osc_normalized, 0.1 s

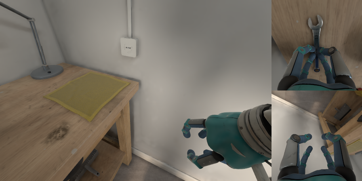R 322 -101 69, 35 22 -91, 48 79 38, 39, tips 0 -26 123, 26 0 123, 0 26 123, -26 0 123. L 175 770 14, 1 1 -100, 40 -92 -1, 12, tips 0 12 123, 15 0 123, 0 -14 123, -14 0 122. Base. Camera 162 15 318, 80 14 -59, 17 -99 0

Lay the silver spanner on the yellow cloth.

[0.000, 0.000, 0.000, 0.000, 0.000, 0.000, 0.37, 0.000, 0.000, 0.000, 0.000, 0.000, 0.000, 0.000, 0.000, 0.000, 0.000, 0.000, 0.000, -0.001, 0.001, 0.041, 0.000, 0.000, 0.000, 1.00, 0.000, -0.007, -0.003, -0.007, 0.000, -0.003, 0.000, 0.006, -0.003, 0.006, 0.000, -0.003, 0.000, 0.000, 0.000]
